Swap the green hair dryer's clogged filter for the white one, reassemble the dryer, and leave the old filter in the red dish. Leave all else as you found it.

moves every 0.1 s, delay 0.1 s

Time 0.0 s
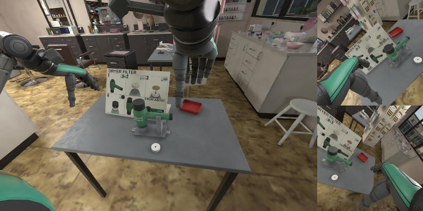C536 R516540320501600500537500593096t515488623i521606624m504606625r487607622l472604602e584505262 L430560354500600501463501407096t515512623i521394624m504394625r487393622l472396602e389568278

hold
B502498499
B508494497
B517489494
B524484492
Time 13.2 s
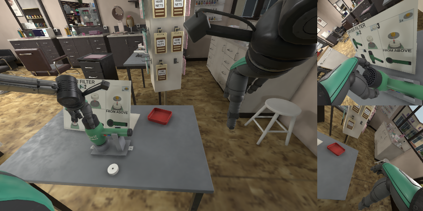C536 R541548311501600500537500593096t515488623i521606624m504606625r487607622l472604602e606513247 L426589351500600499542499409065t515493624i524413625m506413625r490460566l479461560e391498267

L498499500500542499500e508483484
L497498502501531499500e512483496
L497498503501524500500e500498496
L497498502501523500500e479524489
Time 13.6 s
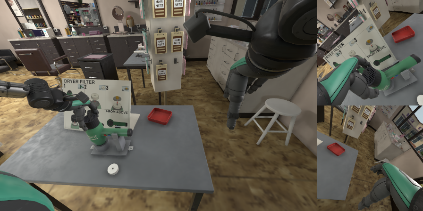C536 R541548311501600500537499593096t515488623i521606624m504606625r487607622l472604602e606513247 L425589350500600500485500401065t515493624i524413625m506413625r490460566l479461560e393494263

L497500500500525500500e465548485
L498500500500530500500
L500501500500534500500
L501501500500538501500
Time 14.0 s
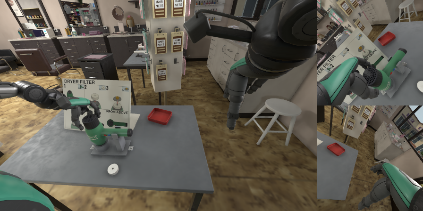C536 R541548311501600500537499593096t515488623i521606624m504606625r487607622l472604602e606513247 L425589351500600500453500411065t515493624i524413625m506413625r490460566l479461560e383509258

L502500501500544501500
L502500501500550500500
L500500500500554500500
L500500500500555500500
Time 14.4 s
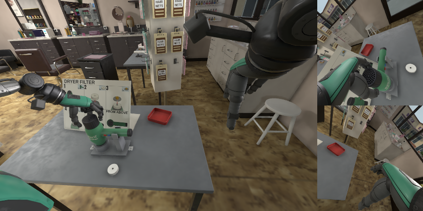C536 R541548311501600500538500593096t515488623i521606624m504606625r487607622l472604602e606513247 L425589351500600500410500457065t515493624i524413625m506413625r490460566l479461560e379526265

L500500500499555500500
L500500500499555500500
L500501499500555501500
L500501499500552501500
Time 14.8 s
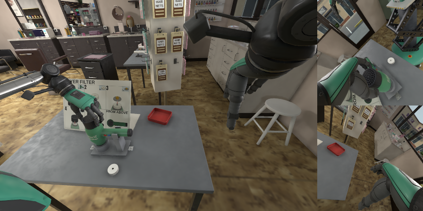C536 R541548311501600500538499593096t515488623i521606624m504606625r487607622l472604602e606513247 L426589351501600500407501537065t515493624i524413625m506413625r490460566l479461560e385541283

L499500500499539501500
L499500500500525502500e512498516
L499500500500519502500e507485510
L498499500500516501500e505482507
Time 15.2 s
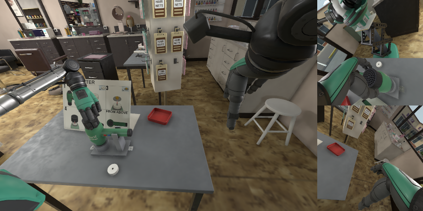C536 R541548311501600500537500593096t515488623i521606624m504606625r487607622l472604602e606513247 L426589351501600500444500583065t515493624i524413625m506413625r490460566l479461560e393547294

L499500500500509500500
hold
hold
hold
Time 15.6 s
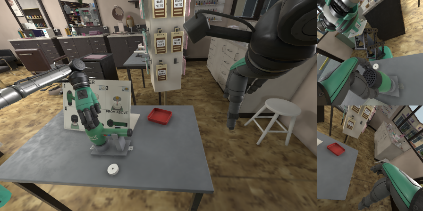C536 R541548311501600500537500593096t515488623i521606624m504606625r487607622l472604602e606513247 L425589351500600500457500590065t515493624i524413625m506413625r490460566l479461560e395542297

L500499499500499500500t500495500i500504500m500504500
L500499499500498500500t500494500i500506500m500505500
L500500500500497501500m500505500
L500500500500497500500t500500501i500505500m500505500
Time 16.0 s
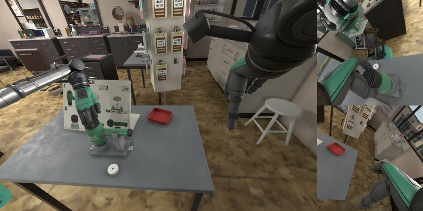C536 R541548311501600500537500593096t515488623i521606624m504606625r487607622l472604602e606513247 L425589351500600500455500589057t515490624i524417625m506417625r490460566l479461560e395542296

L500499500500498500500t500501500i500505500m500505500
L500499499500498500500i500505500m500505500
L500499500500497500500i499500500m501500500
L500500500500493500500t501488499i499504499m500504499r500500498l500499499
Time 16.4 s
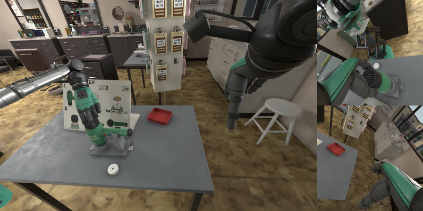C536 R541548311501600500537500593096t515488623i521606624m504606625r487607622l472604602e606513247 L425589351500600500452500588055t515491624i524422625m506421625r490460566l479461560e394542296

L500500500500482500500t502476497i499509499m500509498r500500497l501500497
L499499500501470500500t502471495i499514498m499514496
L499499500501458500500r500500497l501499497
L499499500500449500500t502471494i498517497m500517496r500500497l501500497
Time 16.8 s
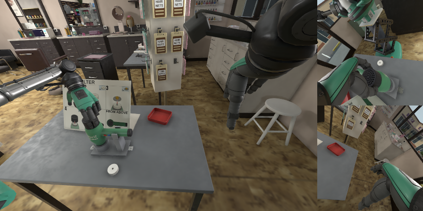C536 R541548311501600500537500593096t515488623i521606624m504606625r487607622l472604602e606513247 L425589351500600500426500567051t515487624i524422625m506420625r490460563l479461557e391542292

L499499500500445500500r500500497
L499499500501444500500r500500497l500500498
L499499500501444500500t503471494r500500497l500500498e481490453
L498499500501445500500
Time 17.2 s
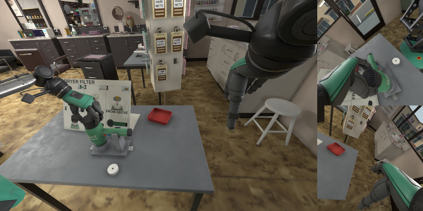C536 R541548311501600500537500593096t515488623i521606624m504606625r487607622l472604602e606513247 L425589351499600499400499493050t514487624i524422625m506421625r491460560l479461554e381538275

L498499500501448500500r500499498l500499498
L499499499501451501500e494489466
L499499499501454501500
L499499499501456500500r499499499l500499499
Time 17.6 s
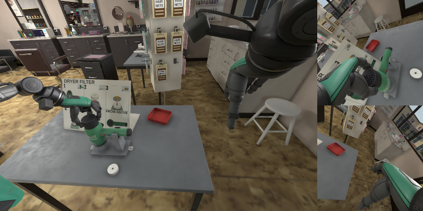C536 R541548311501600500537500593096t515488623i521606624m504606625r487607622l472604602e606513247 L425589351500600500432500426050t515487624i524422625m506421625r491459557l479460552e376533259

L499499499500457500500
L500499499499457501500e501496503
L500499499499456501500r500499499
L500500500500453501500
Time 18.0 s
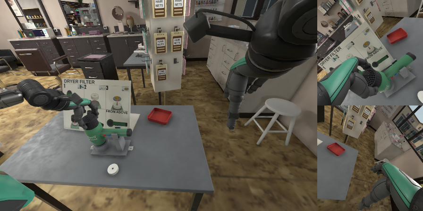C536 R541548311501600500537500593096t515488623i521606624m504606625r487607622l472604602e606513247 L425589351501600500499500400050t515487624i524422625m506421625r490459557l478459551e377529256

L500500500500449502500
L500500500499446502500
L500500500499444501500
L500500499499444501500
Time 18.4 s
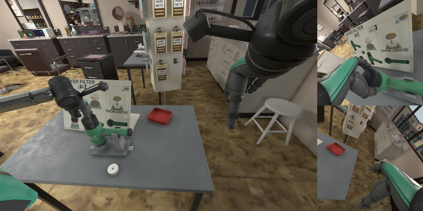C536 R541548311501600500537499593096t515488623i521606624m504606625r487607622l472604602e606513247 L425589351501600501570500428050t515488624i524423625m506421625r490458556l478459551e380535273

L500500499499445501500
L502500499498457501500e520514538
L502500499498475501500e513500523
L501500499499487500500e507492512
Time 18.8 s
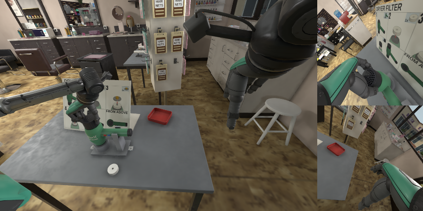C536 R541548311501600500537499593096t515488623i521606624m504606625r487607622l472604602e606513247 L425589351500600501598500479050t515488624i524423625m506421625r490458556l478459551e387541286

L500500499499491500500e504489508
L500500499499491500500e504488507
L500500499499491500500
Re500500499 L500500499499491500500e505490506
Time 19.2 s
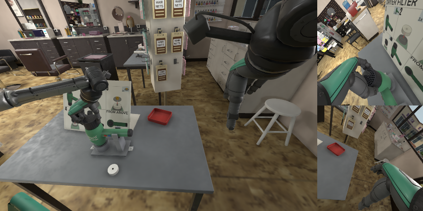C536 R541548311501600500538499593096t515488623i521606624m504606625r487607622l472604602e606513247 L425589351500600500600500496050t515488624i524423625m506421625r490458556l478459551e390537291

L501500499500491500500
L500500500500491500500e504492506
L500500500500491500500
Re500499499 L500500500500491500500e505491505
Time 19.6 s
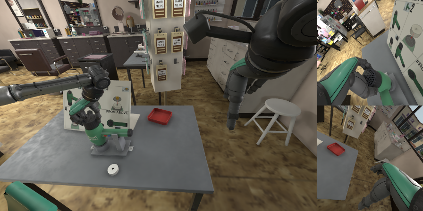C536 R541548311501600500538499593096t515488623i521606624m504606625r487607622l472604602e606513247 L425589351500600500600500507050t515488624i524423625m506421625r490458556l478459551e391534293

L501500499500490500500
L500500500500479500500e511488509
L500500500500461500500e518480515
L500499500500459500500
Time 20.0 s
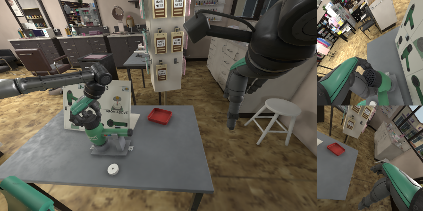C536 R541548311501600500538499593096t515488623i521606624m504606625r487607622l472604602e606513247 L425589351500600500594500533050t515488624i524423625m506421625r490458556l478459551e394530295

L501499500500472500500
L502500500499483500500e509491506
L501500501499489500500e514474505
L500499501500494500500e511476502
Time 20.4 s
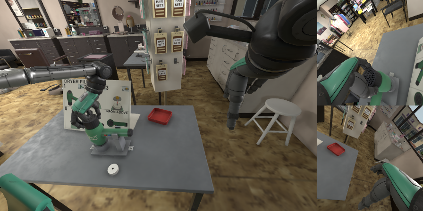C536 R541548311501600500537499593096t515488623i521606624m504606625r487607622l472604602e606512247 L425589351500600499574501567050t515488624i524422625m506421625r490458556l478459551e400525300

hold
L500499500
hold
hold
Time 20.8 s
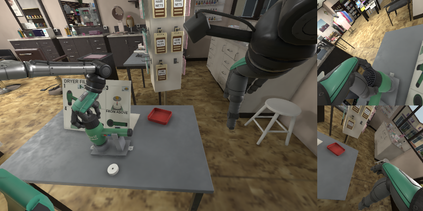C536 R541548311501600500537500593096t515488623i521606624m504606625r487607622l472604602e606512247 L425589351500600500571500570050t515488624i524423625m506421625r490458556l478459551e403519300

hold
L500499500
Lt501480498i499510499m499510498r500499500
L500499500500501500500t500495500i500502500m500503500r500499500
L500499500500502500500t500501500i500499500m500499500r500501500
L500500499500503500500t500501500i500499500m501499500r500501500e496505498
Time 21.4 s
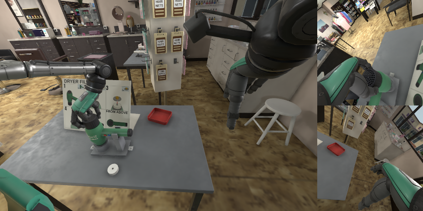C536 R541548311501600500537500593096t515488623i521606624m504606625r487607622l472604602e606512247 L425589351500600500572500569052t515489625i524422625m506421626r490457556l478459551e403519300

L500500499500503500500t500501500i500498500m500498500e496507499
L500500500500503500500t500502500i500498500m500498500e497505499
L500499500500508500500t500505500i500493500m500493500r500501502l500501501e495505497
L500500499500520500500r500502503l501503503e490513495
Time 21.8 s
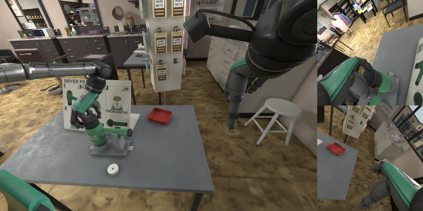C536 R541548311501600500537500593096t515488623i521606624m504606625r487607622l472604602e606512247 L425589351500600500576500565057t516491625i524419625m506418626r490458556l478459551e401521300

L500500500500533499500t499502500m500496500r500501506l500502505
L500500500500545499500r500500504e479518483
L501500499500552499500r500500503l500500503e474526477
L500500499500555500500t500499500r500500502
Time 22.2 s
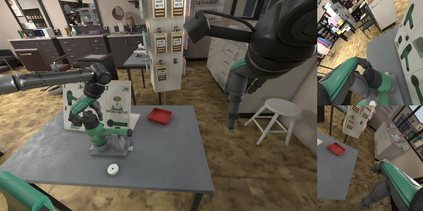C536 R541548311501600500537500593096t515488623i521606624m504606625r487607622l472604602e606512247 L425589351501600499599499516066t515494625i524414625m506413626r490460562l478461556e395527296

L500500500500555500500r500500502l501500502
L500499500501555499500r500500502
L500500499501555499500r500500502l501500502e477534451
L499500499501555499500r500500502
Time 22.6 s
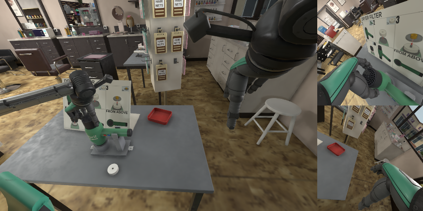C536 R541548311501600500537500593096t515488623i521606624m504606625r487607622l472604602e606512247 L425589351501600499579499439065t515494625i524414625m506413626r490460564l479461558e383540280

L499500500500555500500l500500501
L500500500501555499500
L500500500501555498500e497518465
L499500500500554498500e500514480
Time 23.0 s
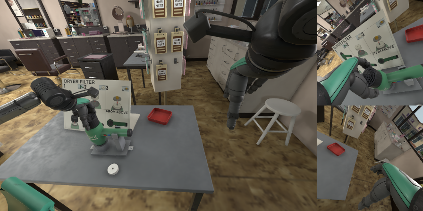C536 R541548311501600500537500593096t515488623i521606624m504606625r487607622l472604602e606512247 L425589351499600499499499400065t515494625i524414625m506413626r490460566l479461559e377553257

L500500501500553498500
L500500501500552498500e501500507
L500500501500552498500
L500500501500554498500e503490528
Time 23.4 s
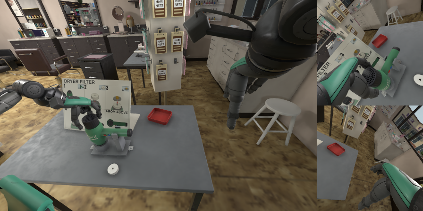C536 R541548311501600500537499593096t515488623i521606624m504606625r487607622l472604602e606512247 L425589351499600499436499423065t515494625i524414625m506413626r490460566l479461559e378554256

L500500501500555498500
L500499501500555499500
L500499501500555500500
L501499501500555499500
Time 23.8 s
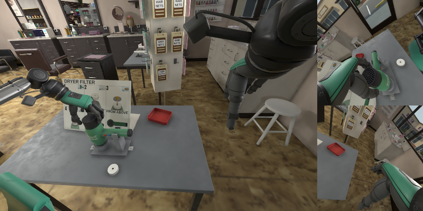C536 R541548311501600500538499593096t515488623i521606624m504606625r487607622l472604602e606512247 L425589351499600500400499504065t515494625i524414625m506413626r490460566l479461559e381543276

L501499500500555499500
L500500500500555500500
L500500500500554500500
L501500500500547500500
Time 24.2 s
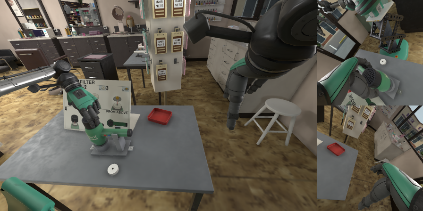C536 R541548311501600500538499593096t515488623i521606624m504606625r487607622l472604602e606512247 L425589351500600500428500569065t515494625i524414625m506413626r490460566l479461559e389535290

L501500500500538500500
L500500500500522500500
hold
L499500500500501501500
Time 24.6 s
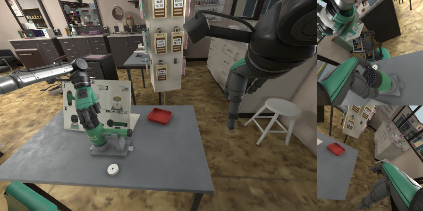C536 R541548311501600500537500593096t515488623i521606624m504606625r487607622l472604602e606512247 L425589351501600500465501594065t515494625i524414625m506413626r490460566l479461559e397532298

hold
Lt500498500i499503500m500503500
L500500499500499500500t500496500i499505500m500505500
L500500499500498500500t500496500m500505500
L500499500500497500500t500496500i500505500m500505500
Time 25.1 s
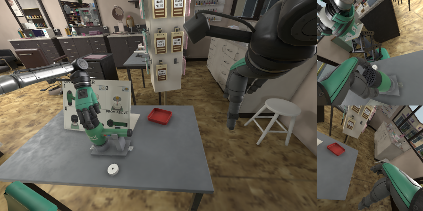C536 R541548311501600500537500593096t515488623i521606624m504606625r487607622l472604602e606512247 L425589351500600499465501594061t515492625i524416625m506416626r490460566l479461559e397532298

L500499500500497500500t500496500i500505500m500505500
L500500500500498500500t500496500i500505500m500501500
L500500500500498500500i500502500m500502499
L500500500501496500500t501485498i500506499m500507498r500500498l500499498
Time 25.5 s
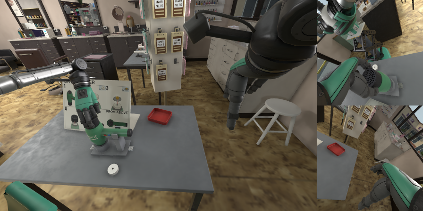C536 R541548311501600500537500593096t515488623i521606624m504606625r487607622l472604602e606512247 L425589351500600499462501592054t515489625i524421626m506419626r490460566l479461559e396532298

L500500500501493500500t502474496i499512499m500513497r500500497l501500497
L500499500500483500500t503471495i499514498m500515497l501500497e492501493
L500499500500470500500t503471494i498516497m499517496r500500497l501499497
L499500500500457500500t503471494r500500497l501500498
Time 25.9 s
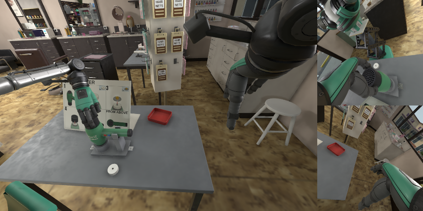C536 R541548311501600500537500593096t515488623i521606624m504606625r487607622l472604602e606512247 L425589351500600500450500586051t515487624i524421626m507420625r491460563l479461557e395532296

L499500500500449500500l500500498
L499499499500446500500r500500497l500500498
L499499500500445500500
L499500500500445500500
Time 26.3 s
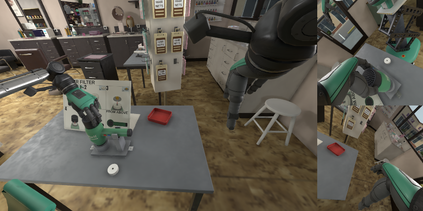C536 R541548311501600500537500593096t515488623i521606624m504606625r487607622l472604602e606512247 L425589351500600499403500523051t515487625i523422625m506421625r491460559l479460554e382541278

L499500500500445501500r499499498l500499498e485525453
L499500499501445501500
L500500499501445501500e493517460
L499499499500447501500t502470493r500499499l500499499
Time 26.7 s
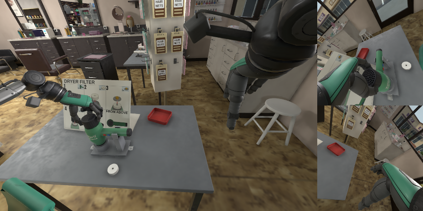C536 R541548311501600500538500593096t515488623i521606624m504606625r487607622l472604602e606512247 L425589351500600499412499453051t515487625i523422625m506421625r490459557l479460552e378548264

L499500500500449501500e498505480
L500500500500449501500
L500500499500448501500t501470493r500498499
L500500499500447501500
